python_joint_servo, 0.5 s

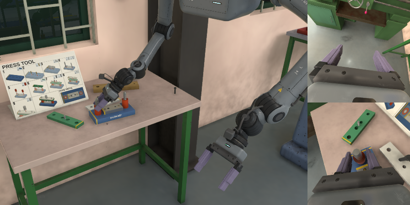R joints -25 19 -10 92 26 -30 -147, 372 -404 75, 62 -37 -70, -52 -86 -1, 45. L joints 66 64 -123 94 14 -22 -89, 528 378 194, 73 -13 -67, -18 -98 0, 94. Torso joints 678. Base. Camera 1185 748 854, -64 -60 -48, -69 73 1
right.servo_j([-0.431, 0.330, -0.183, 1.604, 0.450, -0.525, -2.571])
right.gripper.move(0.045)
left.servo_j([1.154, 1.112, -2.151, 1.645, 0.246, -0.377, -1.560])
left.gripper.move(0.094)
torso.move(0.678)
base.move(0.000, 0.000, 0.000)

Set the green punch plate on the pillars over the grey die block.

right.servo_j([-0.220, 0.272, -0.064, 1.597, 0.465, -0.943, -2.561])
right.gripper.move(0.075)
